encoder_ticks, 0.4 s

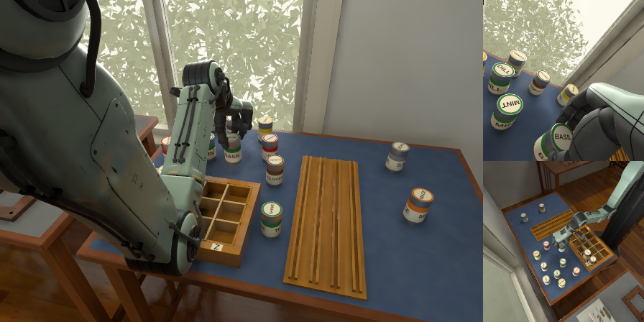R joints -17 12 107 -13 -84 20, 627 135 131, 1 1 -100, 99 -11 1, 42, tips 20 25 149, 31 85 150, 9 86 150, -14 49 72. Torso joints 699. Base. Camera -22 -220 622, 71 35 -61, 43 -90 -3
1857,2188,3267,1895,1088,2277,42,20,25,149,31,85,150,9,86,150,-14,49,72,699,0,0,2048

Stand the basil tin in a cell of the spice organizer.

1769,2114,3425,1846,985,2325,27,20,35,147,31,80,149,8,80,148,-14,51,68,699,0,0,2048
